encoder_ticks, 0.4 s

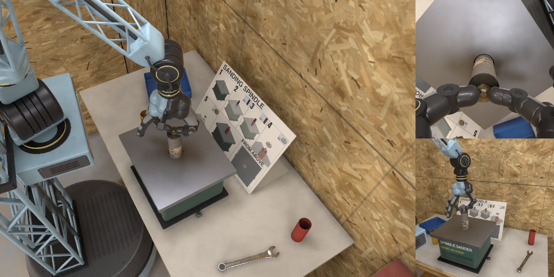R joints 69 3 49 138 -4 40 -160, 427 -138 321, 0 0 -100, -81 59 0, 10, tips 0 -19 158, 30 95 177, 0 14 161, -30 94 177. Torso joints 505. Camera 266 -768 1183, 23 53 -81, 93 -37 2
2833,2086,2610,3614,2006,2507,223,10,0,-19,158,30,95,177,0,14,161,-30,94,177,505

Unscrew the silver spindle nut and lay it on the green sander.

2789,2086,2567,3614,2012,2505,618,22,0,-26,158,30,102,174,0,23,160,-30,101,174,505
